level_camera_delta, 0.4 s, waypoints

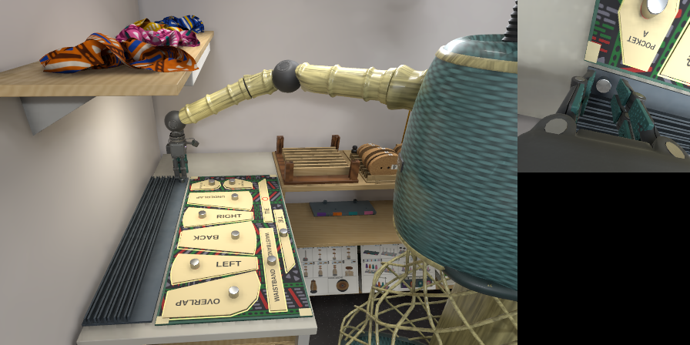R -331 654 1221, 0 100 0, 7 0 -100, 39. Base. Camera 1490, 1 47 88, 100 -1 0

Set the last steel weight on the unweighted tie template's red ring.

R499523501500500501500 B500500500
